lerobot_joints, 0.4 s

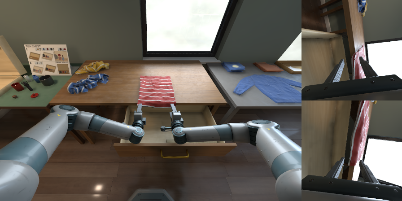R joints 55 36 -102 110 -24 -79 15, 671 -154 799, 95 0 -31, 31 0 95, 61. L joints 63 23 -114 106 -17 -88 23, 673 76 798, 95 0 -31, 31 0 95, 62. Torso joints 706. Base. Head 0 45. Camera 137 -1 1433, 70 0 -71, 0 -100 0
{"right_j1.pos": 55.0, "right_j2.pos": 35.7, "right_j3.pos": -102.1, "right_j4.pos": 110.3, "right_j5.pos": -24.4, "right_j6.pos": -79.3, "right_j7.pos": 15.4, "right_grip.pos": 48, "left_j1.pos": 63.5, "left_j2.pos": 23.3, "left_j3.pos": -113.6, "left_j4.pos": 106.1, "left_j5.pos": -17.1, "left_j6.pos": -87.9, "left_j7.pos": 23.5, "left_grip.pos": 49, "t1.pos": 705.6, "forward.pos": 0.0, "left.pos": 0.0, "turn_left.pos": 0.0, "pan.pos": 0.1, "tilt.pos": 45.1}

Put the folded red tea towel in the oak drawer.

{"right_j1.pos": 55.2, "right_j2.pos": 35.3, "right_j3.pos": -101.7, "right_j4.pos": 107.6, "right_j5.pos": -24.0, "right_j6.pos": -76.9, "right_j7.pos": 16.0, "right_grip.pos": 48, "left_j1.pos": 63.7, "left_j2.pos": 23.8, "left_j3.pos": -113.3, "left_j4.pos": 103.9, "left_j5.pos": -17.0, "left_j6.pos": -85.1, "left_j7.pos": 23.9, "left_grip.pos": 49, "t1.pos": 705.6, "forward.pos": -0.1, "left.pos": 0.0, "turn_left.pos": 0.0, "pan.pos": 0.1, "tilt.pos": 44.9}
